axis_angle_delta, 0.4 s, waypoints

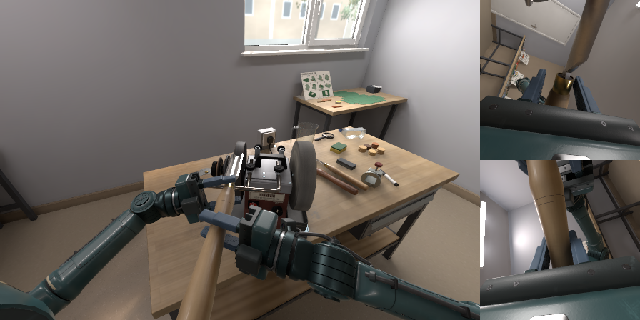R 333 150 343, 15 99 -3, -10 -2 -99, 30. L 454 140 327, 34 -92 19, 12 25 96, 48. Base. Head 16 32. Camera 115 25 638, 81 24 -54, 28 -96 0

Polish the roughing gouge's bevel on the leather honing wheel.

right position: 0.0 0.0 0.1; rotation: 0.21 -0.98 -0.01 0.9; gripper: 0.1
left position: 0.1 0.0 0.4; rotation: -0.98 -0.17 0.14 17.2
base: 0.0 0.0 0.0
